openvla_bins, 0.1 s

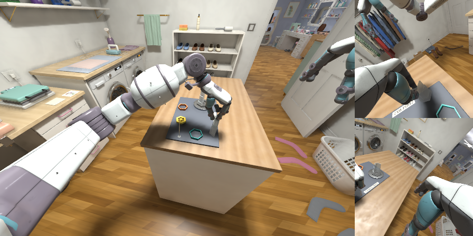R 450 -101 367, 0 75 66, 16 -65 74, 119, tips 21 -14 152, 30 130 154, 6 130 155. L 180 -4 554, 6 77 64, -96 -12 24, 0, tips 21 -45 153, 25 -67 156, 9 -54 92. Camera 472, 0 -75 -66

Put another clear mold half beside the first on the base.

128 128 128 128 128 128 255 128 128 128 128 128 128 128 128 128 128 126 126 128 128 128 0 128 129 128 128 128 128 128 128 128
